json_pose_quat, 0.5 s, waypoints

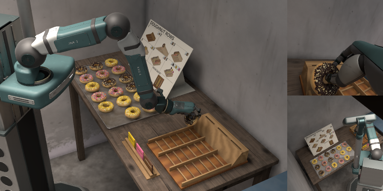R 662 254 895, 41 43 -80, 90 -4 44, 11, tips 15 29 124, 16 66 125, 6 45 64. Base. Camera 836 -1047 1903, -25 78 -57, 95 31 1
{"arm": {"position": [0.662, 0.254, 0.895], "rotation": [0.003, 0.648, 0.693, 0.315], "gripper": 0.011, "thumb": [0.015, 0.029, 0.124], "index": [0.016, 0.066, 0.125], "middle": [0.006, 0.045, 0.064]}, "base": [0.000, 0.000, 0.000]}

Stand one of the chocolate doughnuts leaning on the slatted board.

{"arm": {"position": [0.708, 0.252, 0.898], "rotation": [-0.004, 0.658, 0.655, 0.372], "gripper": 0.000, "thumb": [0.016, 0.036, 0.123], "index": [0.016, 0.060, 0.124]}, "base": [0.000, 0.000, 0.001]}
